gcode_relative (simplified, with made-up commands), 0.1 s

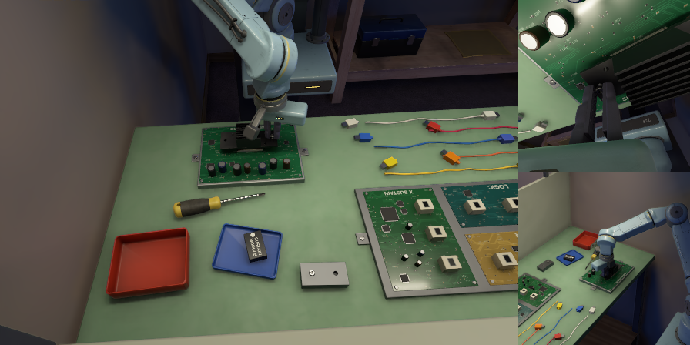R 545 -41 55, 0 0 -100, -28 -96 0, 9. Camera 1055 -79 570, -61 1 -79, 5 100 -3

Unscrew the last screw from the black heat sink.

G91 G1 X0.0 Y-0.1 Z0.0 A0.0 B0.0 C1.9 S0.1
